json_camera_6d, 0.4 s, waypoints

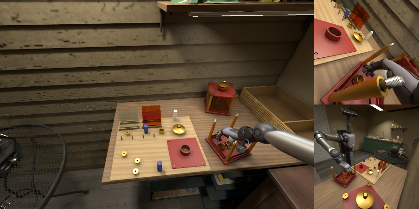R 304 181 653, -6 78 62, -40 -59 70, 35, tips 12 15 104, 20 63 106, 5 63 105, -9 34 55. Base. Camera 593, 0 -79 -61
{"arm": {"position": [0.304, 0.181, 0.653], "rotation": [-0.913, 0.205, -0.352, -0.403, -0.586, 0.703], "gripper": 0.035, "thumb": [0.012, 0.015, 0.104], "index": [0.020, 0.063, 0.106], "middle": [0.005, 0.063, 0.105], "ring": [-0.009, 0.034, 0.055]}, "base": [0.000, 0.000, 0.000]}

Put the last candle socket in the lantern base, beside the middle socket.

{"arm": {"position": [0.303, 0.102, 0.593], "rotation": [-0.910, 0.218, -0.354, -0.412, -0.583, 0.700], "gripper": 0.039, "thumb": [0.012, 0.012, 0.104], "index": [0.020, 0.066, 0.106], "middle": [0.005, 0.066, 0.105], "ring": [-0.008, 0.034, 0.054]}, "base": [0.000, 0.000, 0.000]}
